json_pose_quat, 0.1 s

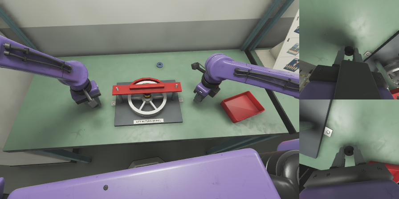R 393 -287 35, 0 0 -100, 54 -84 -1, 29. L 440 188 36, -1 0 -100, 31 -95 0, 29. Base. Head -9 61. Camera 115 -11 597, 48 -8 -87, -16 -99 0
{"right": {"position": [0.393, -0.287, 0.035], "rotation": [0.003, -0.959, -0.282, 0.001], "gripper": 0.029}, "left": {"position": [0.440, 0.188, 0.036], "rotation": [0.000, -0.988, -0.156, 0.003], "gripper": 0.029}, "base": [0.000, 0.000, 0.000], "head": [-0.158, 1.065]}

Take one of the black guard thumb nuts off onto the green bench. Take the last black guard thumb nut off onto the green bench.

{"right": {"position": [0.392, -0.287, 0.016], "rotation": [0.002, -0.960, -0.281, 0.000], "gripper": 0.000}, "left": {"position": [0.439, 0.189, 0.017], "rotation": [-0.001, -0.989, -0.147, -0.001], "gripper": 0.000}}
